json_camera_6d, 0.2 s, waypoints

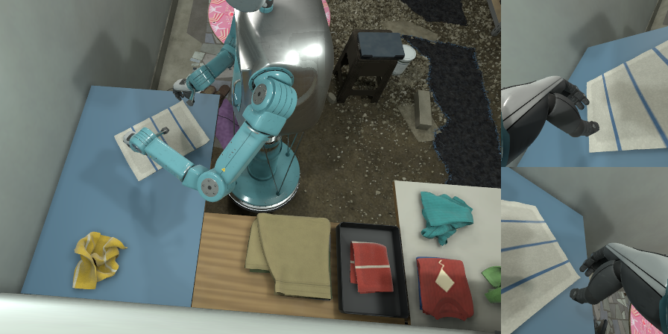R -268 -277 1319, -1 41 91, -83 -51 22, 40, tips 15 19 124, 21 75 126, 4 74 125. L -421 -68 1225, -2 41 91, 83 51 -21, 40, tips 15 -19 125, 21 -74 126, 4 -74 126. Base. Camera 1213, 2 -40 -92
{"right": {"position": [-0.268, -0.277, 1.319], "rotation": [-0.558, 0.754, -0.346, -0.830, -0.515, 0.217], "gripper": 0.040, "thumb": [0.015, 0.019, 0.124], "index": [0.021, 0.075, 0.126], "middle": [0.004, 0.074, 0.125]}, "left": {"position": [-0.421, -0.068, 1.225], "rotation": [0.554, -0.756, 0.348, 0.833, 0.512, -0.213], "gripper": 0.040, "thumb": [0.015, -0.019, 0.125], "index": [0.021, -0.074, 0.126], "middle": [0.004, -0.074, 0.126]}, "base": [0.000, 0.000, 0.000]}

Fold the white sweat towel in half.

{"right": {"position": [-0.268, -0.277, 1.319], "rotation": [-0.559, 0.755, -0.344, -0.829, -0.515, 0.216], "gripper": 0.040, "thumb": [0.015, 0.019, 0.124], "index": [0.021, 0.074, 0.126], "middle": [0.005, 0.075, 0.125]}, "left": {"position": [-0.422, -0.068, 1.225], "rotation": [0.554, -0.757, 0.347, 0.832, 0.512, -0.212], "gripper": 0.040, "thumb": [0.015, -0.019, 0.125], "index": [0.021, -0.074, 0.126], "middle": [0.004, -0.074, 0.126]}, "base": [0.009, 0.053, -0.119]}
